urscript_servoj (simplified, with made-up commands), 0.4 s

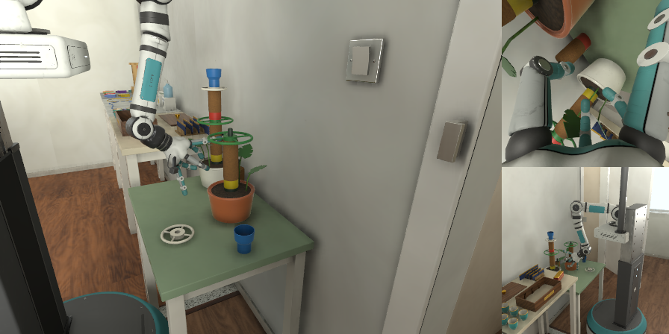R joints -32 76 123 15 -69 -84, 468 182 141, 76 18 -63, -23 97 0, 64, tips 0 -40 146, 113 -37 129, 23 32 147, -23 32 146, -113 -37 129. Torso joints 821. Camera 289 -809 510, 33 87 -36, 94 -35 1
servoj([-0.5599, 1.3333, 2.1382, 0.2686, -1.2082, -1.4596])
rq_move(152)
set_thumb([0.000, -0.040, 0.146])
set_index([0.113, -0.037, 0.129])
set_middle([0.023, 0.032, 0.147])
set_ring([-0.023, 0.032, 0.146])
set_little([-0.113, -0.037, 0.129])
set_torso([0.821])

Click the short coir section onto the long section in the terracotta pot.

servoj([-0.4510, 1.3728, 1.9587, 0.1892, -1.0773, -1.5241])
set_thumb([0.000, -0.041, 0.146])
set_middle([0.024, 0.032, 0.147])
set_ring([-0.024, 0.033, 0.146])
